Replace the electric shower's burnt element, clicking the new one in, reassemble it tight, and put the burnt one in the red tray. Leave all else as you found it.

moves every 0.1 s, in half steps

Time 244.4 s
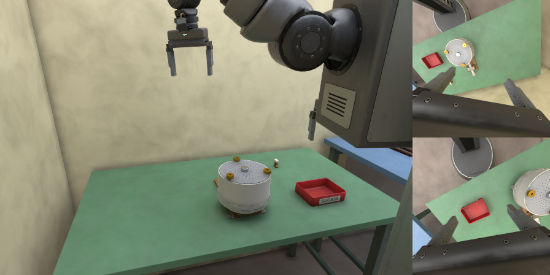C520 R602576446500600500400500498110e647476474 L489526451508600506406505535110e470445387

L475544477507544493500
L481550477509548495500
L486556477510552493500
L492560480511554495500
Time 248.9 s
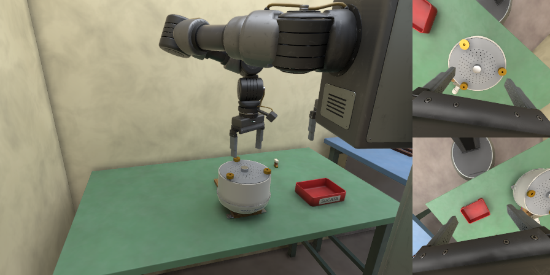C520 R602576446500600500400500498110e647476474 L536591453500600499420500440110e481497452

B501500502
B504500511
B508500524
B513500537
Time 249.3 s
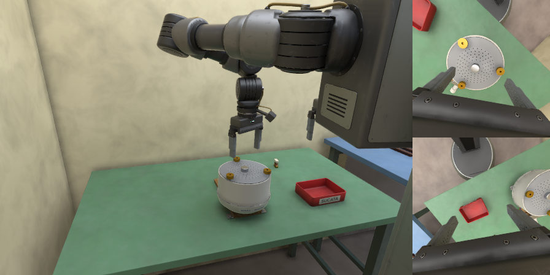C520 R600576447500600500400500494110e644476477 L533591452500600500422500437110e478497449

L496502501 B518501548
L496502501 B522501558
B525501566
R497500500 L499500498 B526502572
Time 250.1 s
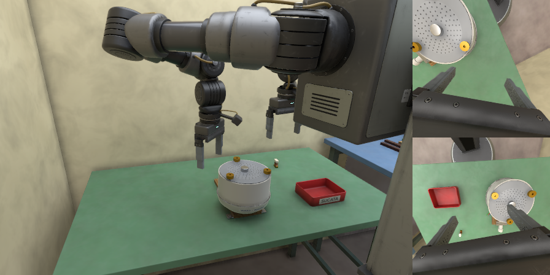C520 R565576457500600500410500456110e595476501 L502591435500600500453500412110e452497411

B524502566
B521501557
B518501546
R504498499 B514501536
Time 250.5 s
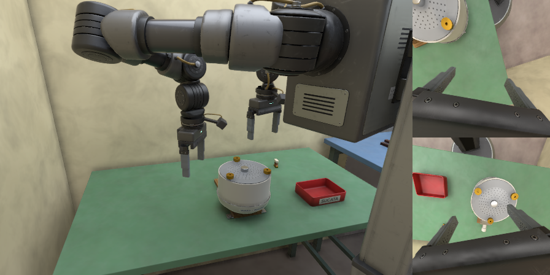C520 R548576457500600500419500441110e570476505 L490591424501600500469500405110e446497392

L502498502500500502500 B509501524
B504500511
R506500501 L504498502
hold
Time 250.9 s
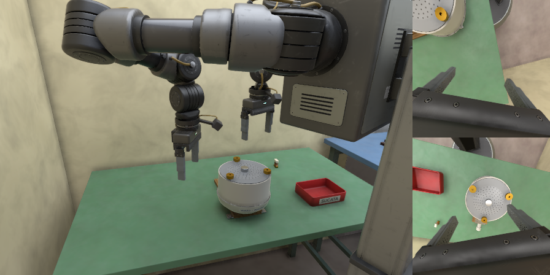C520 R544576456500600500422500437110e564476505 L488591421500600500473500404110e445497387

hold
hold
hold
E495500
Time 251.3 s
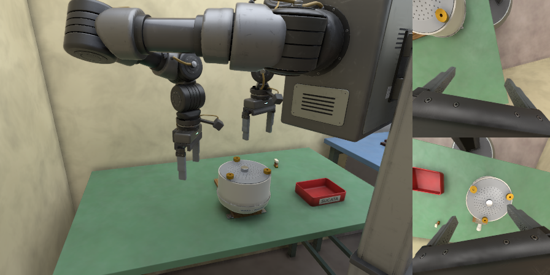C520 R545576456500600500422500437110e564476506 L488591421500600500473500404110e445497387

E474502
E442505
E410508
E389510
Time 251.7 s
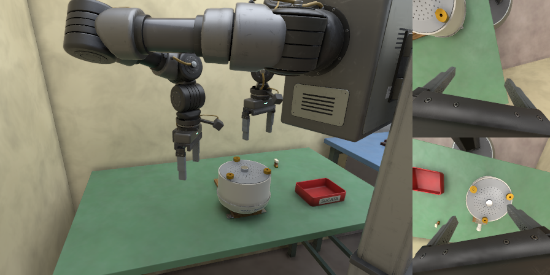C520 R545576456500600500422500437110e564477506 L488591421500600500473500404110e445497387

E385511
E400509
E432506
hold
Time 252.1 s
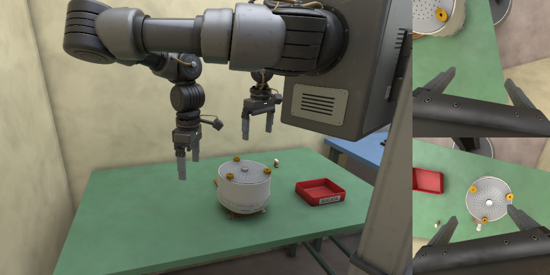C520 R545576456500600500422500437110e564477506 L488591421500600500473500404110e445497387

hold
hold
hold
hold
hold
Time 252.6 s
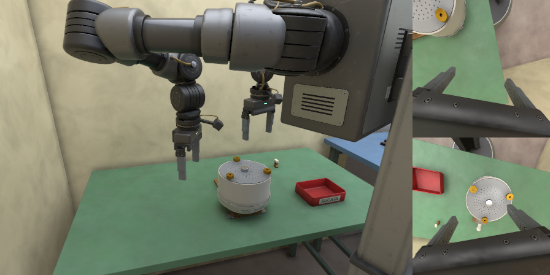C520 R545576456500600500422500437110e564476506 L488591421500600500473500404110e445497387

R492512514500516500460 L501520499500492500460
R481528529500532500460 L500538497500484500460
R467546548500542500460 L500538497500480500460
R455560563500544500460 L497526500500480500460
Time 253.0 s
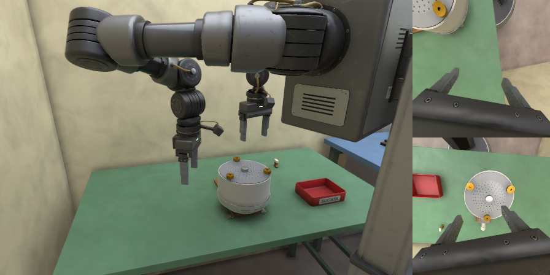C520 R541581461500600500412500452078e565481508 L488596420500600500481500402087e445501388

R450568571500542500463 L499512501500486500460
R453566568500542500500 L500504500500494500469
R460554558501542501500
R471540544501542501500
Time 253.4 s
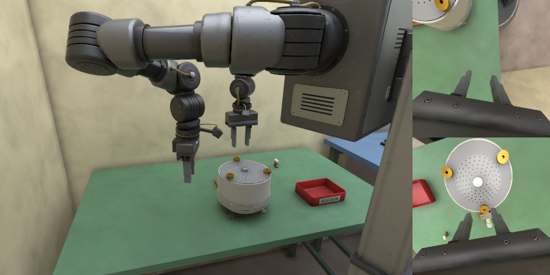C520 R532594474501600500402501479041e566492513 L488598421500600500487500401042e445503387

R482526527501542501500
R489514514501548501500
R494506506501570501500
R499500501500596500500
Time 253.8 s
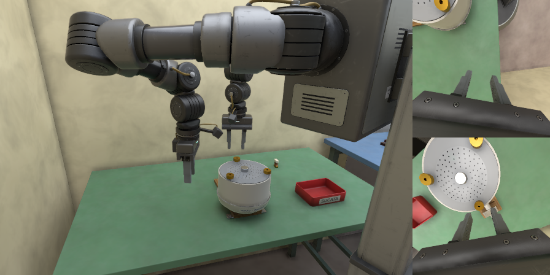C520 R529598478500600500401500515041e567498515 L488598421500600500487500401042e445503387

R500500500500612500500
R501500499500616500500
R501500499501616501500
R500500500501616501500e503508503
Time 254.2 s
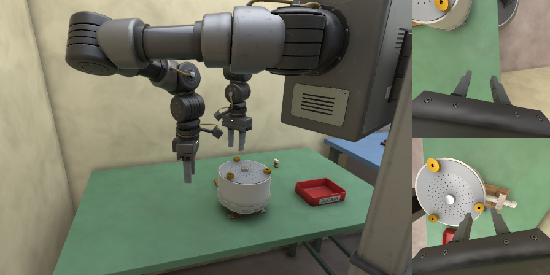C520 R529598478500600500440500580041e568503516 L488598421500600500487500401042e445503387

R500500500500618500500e500496500
R501498499500616500500
R501498499500616500500e500496500
R500500500500616500500
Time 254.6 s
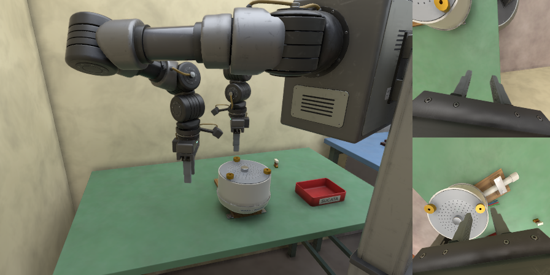C520 R529598478500600500516500599041e568503517 L488598421500600500487500401042e445503387

R500500500500616500500e499494499
R500502500500616500500e499496499
R500500500500618500500
R500500500500618500500e501500501
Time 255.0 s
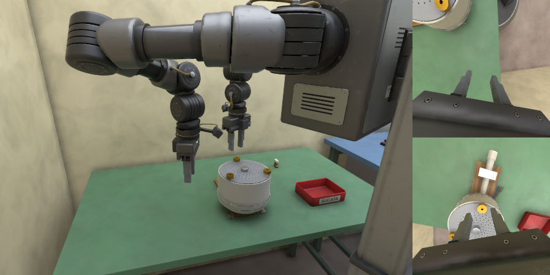C520 R529597478500600500582500558041e568503517 L488598421500600500487500401042e445502387

R503500500500616500500
R500498500500616500500e496494499
R500498500500618500500e496496499
R500500500500618500500e496500499
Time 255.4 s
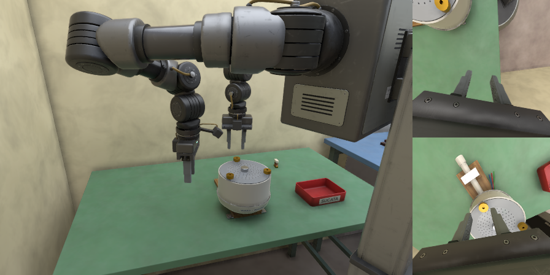C520 R529597478500600500598500482041e568503517 L488598421500600500487500401042e445503387

R501500499500618500500e500498500
R500500500500616500500
R500500500500616500500e499498499
R501500501500618500500e496498499
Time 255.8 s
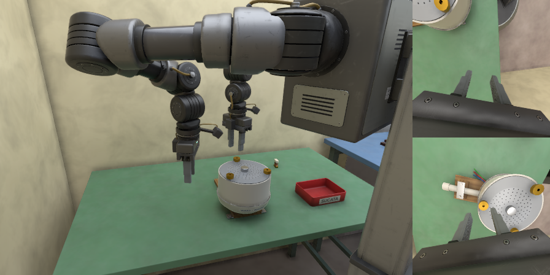C520 R529598478500600500555500417041e569504517 L488598421500600500487500401042e445503387

R501500501500616500500
R501500499500610500500e501508501
R500500500500574500500
hold
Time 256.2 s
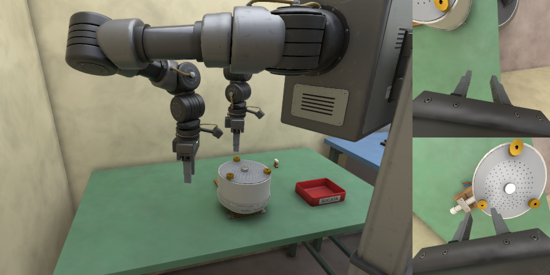C520 R529598478500600500489500401041e569504517 L488598421500600500487500401042e445503387

hold
hold
R506518494
R511536491
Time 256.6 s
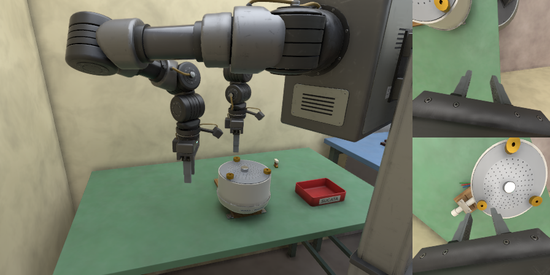C520 R530600478500600500487500401041e569505517 L488598421500600500487500401042e445503387

R510546493
R503542497
R500536500
R501528499
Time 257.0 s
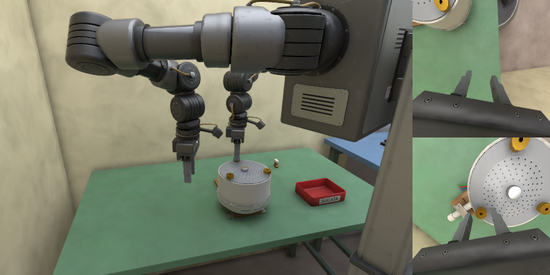C520 R530608477500600500487500401041e568512516 L488598421500600500487500401042e445503387

R500518500
R500512500
hold
R501504501500500500460
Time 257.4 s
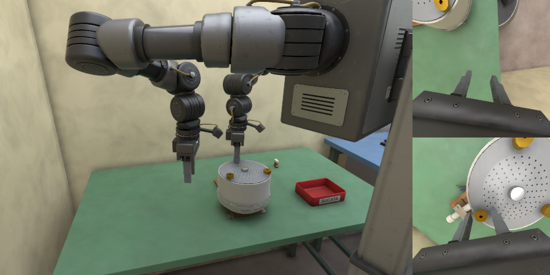C520 R530610477500600500487500401041e568514515 L488598421500600500487500401042e445503387

R501502501500500500460
R500502500500500500461
hold
R500500500500494500500
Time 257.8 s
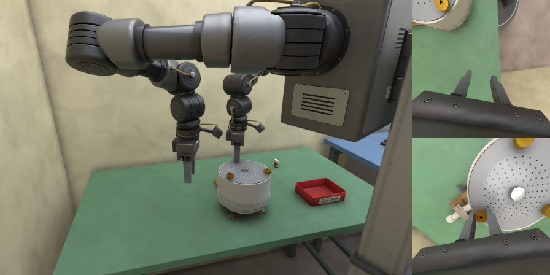C520 R530610477500600500487500401024e568514515 L488598421500600500487500401042e445503387

R500500500500456500500e494480497
R500500500500412500500
R500500500500386500500
R500500500500380500500
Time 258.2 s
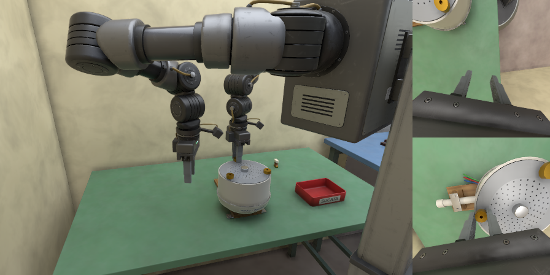C520 R530610477500600500544500410024e567510514 L488598420500600500487500401042e445503387

R500500500500378500500e486466486
R500500500500380500500
R500500500500382500500e493486493
R500500500500382500500e501502501
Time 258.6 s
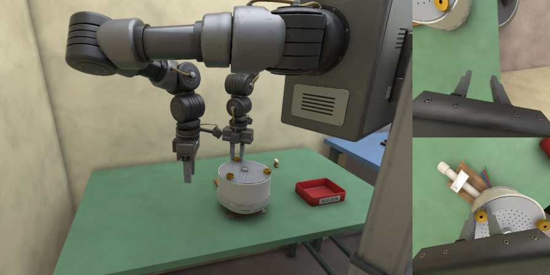C520 R530610477500600500596500471024e565505513 L488598420500600500487500401042e445503387

R500500500500380500500e501504501
R501500499500380500500e500504500
R501500499500380500500e499498499
R501500499500380500500e500500500
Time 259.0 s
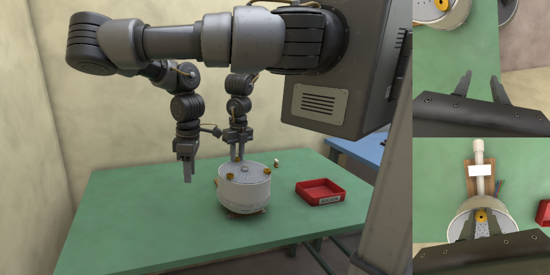C520 R530610477500600500587500550024e565505513 L488598421500600500487500401042e445503387

R501500499500380500500e499498499
R501500499501380499500e501504499
R501500499500378500500
R501500499500380500500e500504500
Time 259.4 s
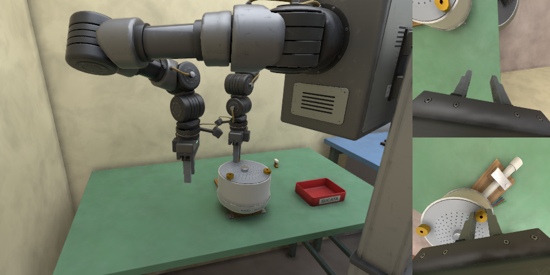C520 R530610477500600500523500597024e565505513 L488598421500600500487500401042e445502387

R501500499500380500500
R501500499500380500500e501504501
R500500500500378500500
R500500500500380500500e500504500
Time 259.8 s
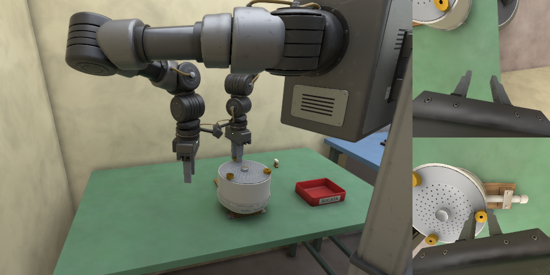C520 R530610477500600500444500583024e565504512 L488598421500600500487500401042e445503387

R500500500500380500500e500504500
R500500500500382500500e503508503
R500500500500382500500e499502499
R500500500500382500500e500504500
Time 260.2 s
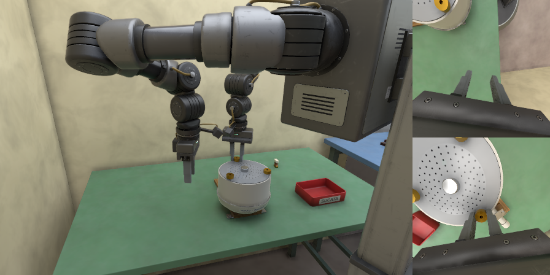C520 R530610477500600500401500517024e565505512 L488598421500600500487500401042e445503387

R500500500500380500500
R500500500500386500500
R500500500500426500500
R500500500500468500500
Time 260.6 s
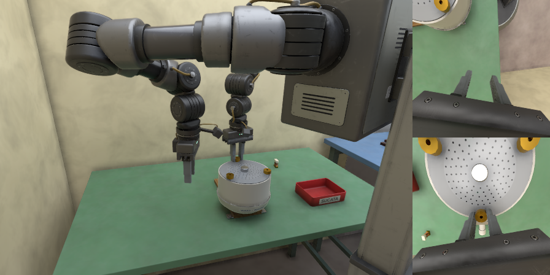C520 R530610477500600500411500455024e564502511 L488598420500600500487500401042e445503387

hold
hold
R500500500500546500510
R500500500500594500509
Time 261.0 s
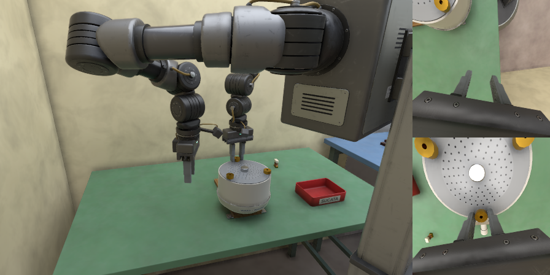C520 R530610477500600500404500471034e564503511 L488598421500600500487500401042e445503387

R500502500500620500500
R501500501500622500500
R501500501500622500500
R500500500501624501500
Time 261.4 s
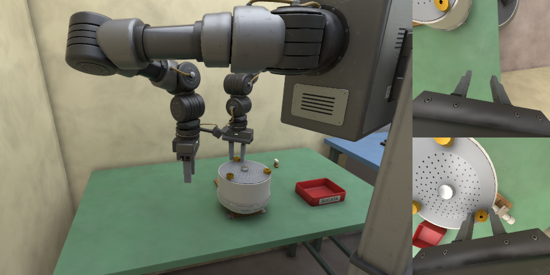C520 R530610477500600500414500552033e567509514 L488598421500600500487500401042e445503387

R500500500501622501500
R501500499500622500500
R500500500500620500500
R500500500500622500500e501506501
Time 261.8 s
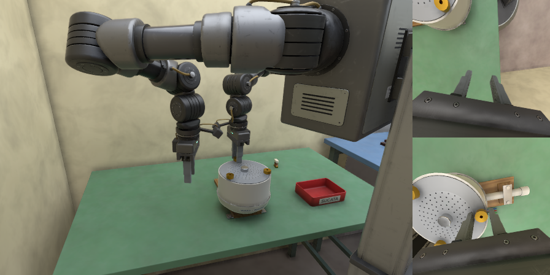C520 R530610477500600500481500598033e569516516 L488598421500600500487500401042e445503387

R500500500500622500500
R500500500500622500500e497494497
R501500499500622500500
R500500500500622500500e497496497
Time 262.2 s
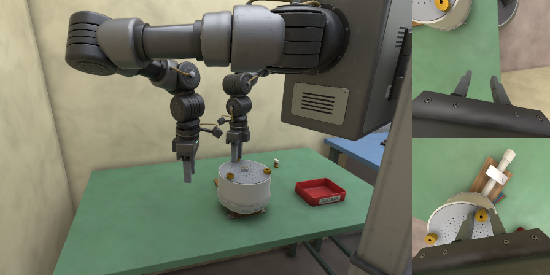C520 R530610477500600500560500580033e569516516 L488598421500600500487500401042e445503387

R503502500500622500500e499502499
R500498500500622500500e496490499
R500500500500624500500e499500499
R500500500500622500500e499500499
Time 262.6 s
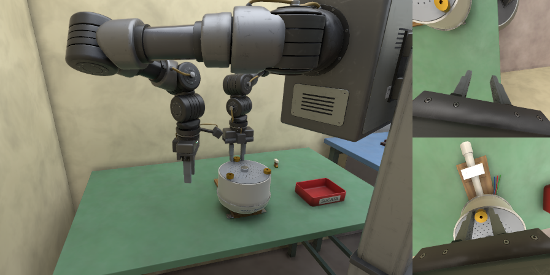C520 R530610477500600500600500509033e569515516 L488598421500600500487500401042e445503387

R500500500500622500500e500500500
R500500500500622500500e500504500
R500500500500622500500e500500500
R501500499500622500500e500500500
